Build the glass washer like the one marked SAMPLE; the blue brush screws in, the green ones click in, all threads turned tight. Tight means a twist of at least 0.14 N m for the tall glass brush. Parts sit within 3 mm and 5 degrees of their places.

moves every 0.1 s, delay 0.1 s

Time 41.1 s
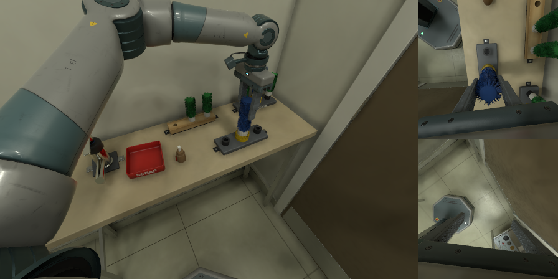C547 R637578270500600500597500475128e662524190 L537603383500600500466500594051e457526355 E515547

L501499498500571500500
L501499498500571500500
L501499497500571500500
L501499497500571500500
L501499497499571500500e503509501
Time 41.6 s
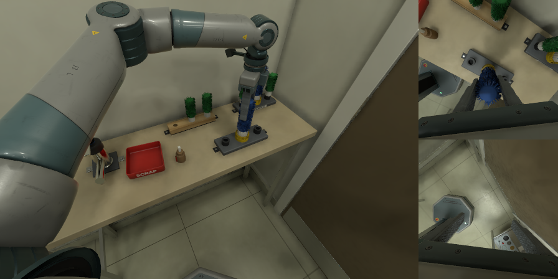C547 R637579270500600500597500475128e662524190 L537603383500600500560500580051e456530356 E515547

L501499497499571500500
L501499497499572500500
L501499496499570500500
L500499496500565500500
L500499496500558500500
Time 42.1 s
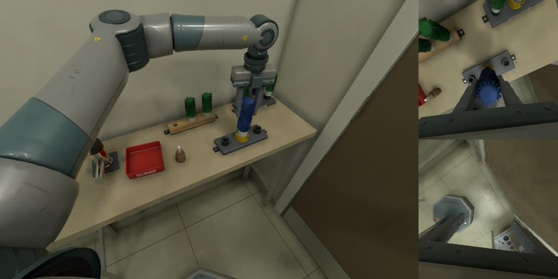C547 R637579270500600500597500475128e662524190 L537603383500600500600500495051e456533357 E515547

L500499496500548500500
L500499496500539500500
L500499496500526500500
hold
L500499498
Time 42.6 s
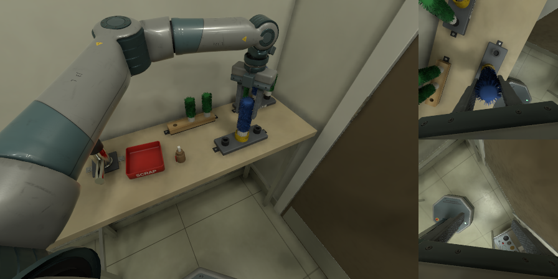C547 R637579270500600500597500475128e662524190 L537603383500600500582500442052e456535357 E515547

hold
hold
hold
L499499499500500500500
hold
hold
hold
L499499499
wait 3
L499499499500500500513
hold
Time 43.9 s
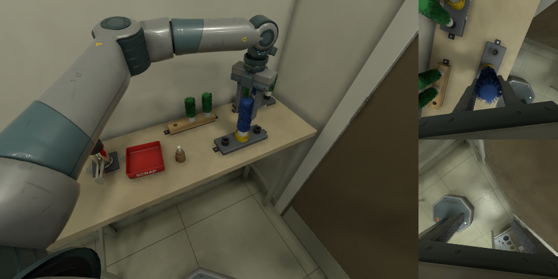C547 R637579270500600500597500475128e662524190 L537603383500600500580500440051e456535357 E515547

hold
hold
L498496499
L499486499500497500500
L500472499500493500500
L500456499500486500500
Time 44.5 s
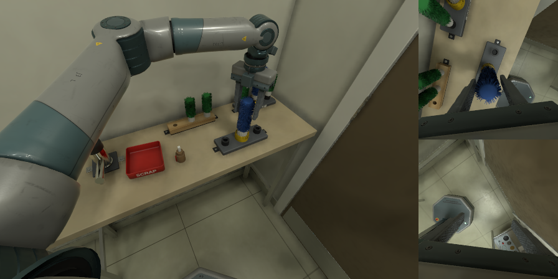C547 R637579270500600500597500475128e662524190 L537602383500600500581500441064e456535357 E515547

L497444501500481500500
L491438507500477500500
L483439514500476500500
L473447524500475500500
L464457532500476500495
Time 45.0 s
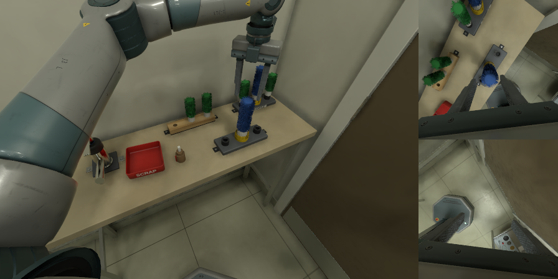C547 R637579270500600500597500475128e662524190 L535582385500600500593500463064e456524355 E515547

L457472539500476500500
L453487542500476500500
L453504543500475500500
L454518542500475500500
L459533538500475500500e483518504
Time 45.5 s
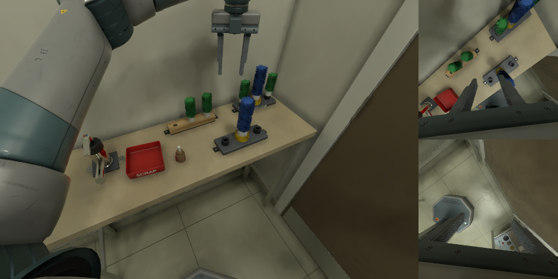C547 R637579270500600500597500475128e662524190 L518572402500600499600500499059e448520355 E515547

L463542533501476500500
L467550528501476500500
L471550524501477500500
L477545517501481500500
L482535512501485500500
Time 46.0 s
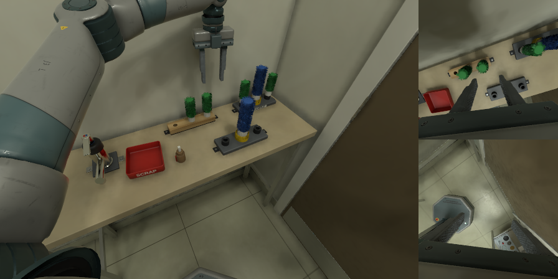C547 R637579270500600500597500475128e662524190 L505588413500600499596500530059e442528356 E515547

L489522506
hold
L497503500500498500500
hold
hold
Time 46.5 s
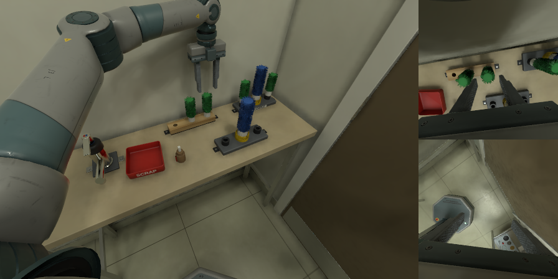C547 R637579270500600500597500475128e662524190 L501597417500600500591500542059e440533357 E515547

L499500499
L498508499
L498519499
L497535499
L498545499
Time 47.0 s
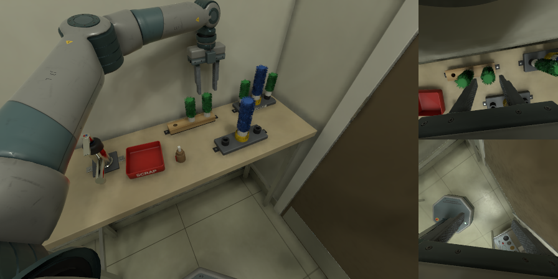C547 R637579270500600500597500475128e662524190 L501601417500600500590500543059e439534357 E515547

L498545499
L499536499
L499522499
hold
hold
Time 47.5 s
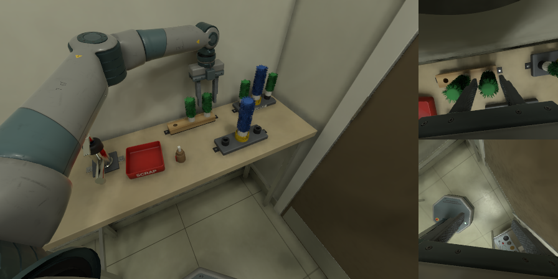C547 R637579270500600500597500475128e662524190 L501616417500600500590500543059e439543358 E515547

L499500499500500500460
L499499499500500500460
L499499499500500500460
L499499499500500500490
L499497499500500500490
L499486499500500500490
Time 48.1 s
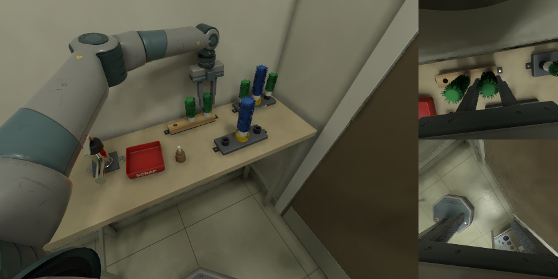C547 R637579270500600500597500475128e662524190 L501616417500600500590500543043e439543358 E515547

L499471499
L504455497
L511446494
L526445490
L542450487
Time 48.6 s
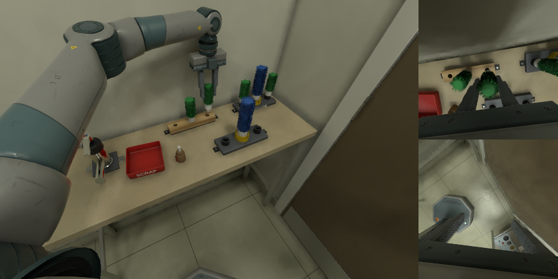C547 R637579270500600500597500475128e662524190 L504600416500600500590500543043e442535357 E515547

L556461485e553478495
L565473484
L570485483
L571495481
L570504477
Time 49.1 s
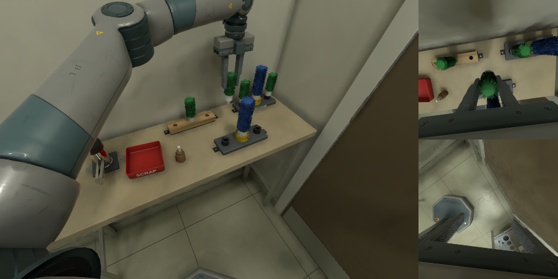C547 R637579270500600500597500475128e662524190 L529590410499600499590501543043e464529355 E515547

L566513472
L558523465
L547530460
L531532462
L518528468
